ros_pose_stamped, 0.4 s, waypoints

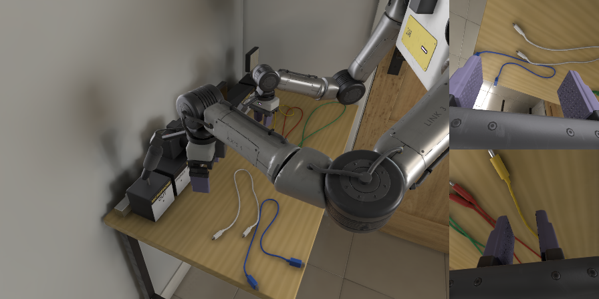R 456 -144 861, 0 0 -100, 84 -54 0, 30. L 558 311 1008, 0 0 -100, 0 -100 0, 94. Base. Camera 413 824 1493, 15 -77 -62, -98 -17 -2
right_pose: {position: {x: 0.4561, y: -0.1436, z: 0.8608}, orientation: {x: 0.877, y: 0.481, z: 0.000, w: 0.003}}
right_gripper: {position: 0.0300}
left_pose: {position: {x: 0.5585, y: 0.3110, z: 1.0076}, orientation: {x: -1.000, y: 0.000, z: 0.000, w: 0.000}}
left_gripper: {position: 0.0940}
base: {forward: 0.0000, left: 0.0000, turn_left: 0.000}

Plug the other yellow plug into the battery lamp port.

right_pose: {position: {x: 0.4577, y: -0.0858, z: 0.8510}, orientation: {x: 0.807, y: 0.591, z: 0.000, w: 0.000}}
left_pose: {position: {x: 0.5584, y: 0.3110, z: 1.0077}, orientation: {x: -1.000, y: 0.000, z: 0.000, w: 0.000}}
base: {forward: -0.0001, left: 0.0000, turn_left: 0.000}
